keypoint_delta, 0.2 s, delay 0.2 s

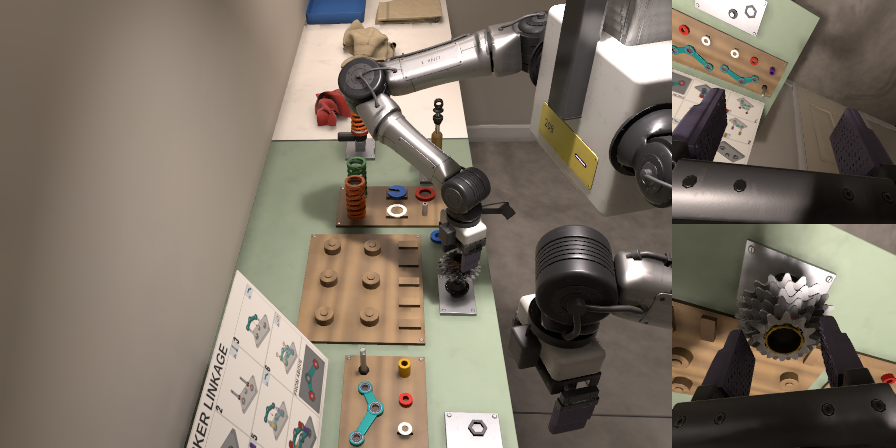R 210 919 974, 0 100 0, 44 0 -90, 60. L 203 607 424, 0 100 0, 19 0 -98, 94. Base. Camera 1040, -4 64 77, 100 6 0

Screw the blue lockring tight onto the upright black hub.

R496488549504499494497499507 L500500500 B500500500
